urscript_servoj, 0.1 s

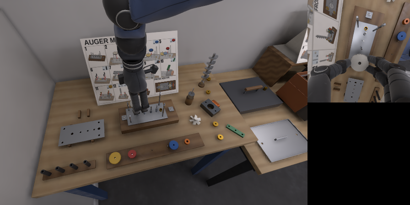R joints 110 17 -125 86 -61 21 -19, 865 -62 131, 0 2 -100, -100 2 0, 42, tips 0 -32 176, 15 33 178, -15 31 178. Torso joints 751. Base. Camera 530 34 588, 53 -28 -80, -42 -91 4
servoj([1.9196, 0.2889, -2.1900, 1.5073, -1.0568, 0.3620, -0.3341])
rq_move(185)
set_thumb([0.000, -0.032, 0.176])
set_index([0.015, 0.033, 0.178])
set_middle([-0.015, 0.031, 0.178])
set_torso([0.751])
set_base([0.000, 0.000, 0.0000])

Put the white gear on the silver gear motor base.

servoj([1.9049, 0.2867, -2.1928, 1.5010, -1.0508, 0.3520, -0.3362])
rq_move(211)
set_thumb([0.000, -0.021, 0.173])
set_index([0.015, 0.023, 0.175])
set_middle([-0.015, 0.022, 0.175])
set_base([0.000, 0.000, -0.0001])
